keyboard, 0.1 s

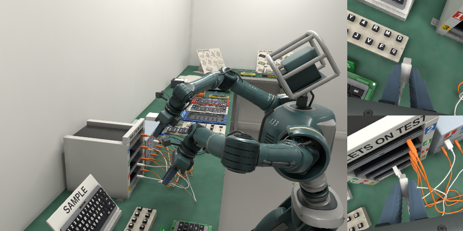R -47 481 1216, -44 87 23, 45 -1 89, 11. L -5 582 1028, -50 86 1, 1 0 100, 15. Base. Camera 1544, 1 31 95, 100 -4 0

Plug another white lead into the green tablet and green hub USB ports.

R> a12 f14 s2 q3 x11 L> a4 r1 s5 e3 x15
